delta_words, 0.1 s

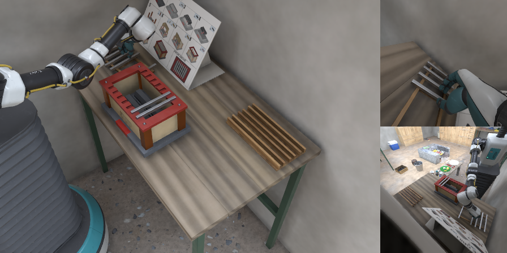R -262 1007 1277, -6 99 11, -69 -12 71, 19, tips 15 30 124, 23 64 125, 6 63 126, -10 40 66, -21 39 59. Base. Camera 1071, 0 76 65, 100 0 0

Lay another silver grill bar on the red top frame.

R left 10 down 13 away 1 tipnear 2 ccw 1 tipleft 1 open 1t500500500i500500500m500500500r500500500l500500500 B500500500
